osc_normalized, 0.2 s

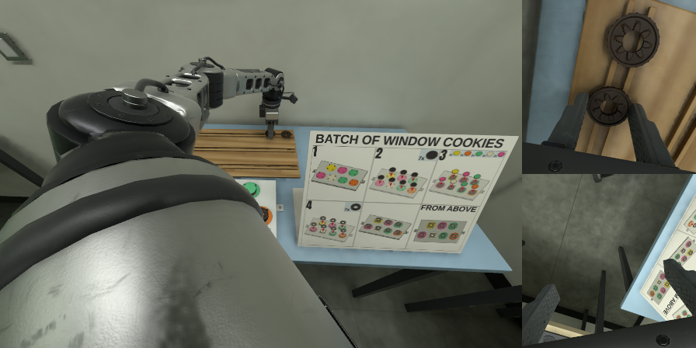R 305 -152 400, 0 0 -100, 0 100 0, 110. L 456 570 28, 0 0 -100, -53 -85 0, 43. Base. Head 57 50. Camera 82 65 500, 35 54 -77, 84 -54 0

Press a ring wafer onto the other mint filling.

[0.000, 0.000, 0.000, 0.000, 0.000, 0.000, -1.00, -0.022, -0.022, 0.067, 0.000, 0.000, 0.000, 0.32, 0.000, 0.000, 0.000, 0.000, 0.000]
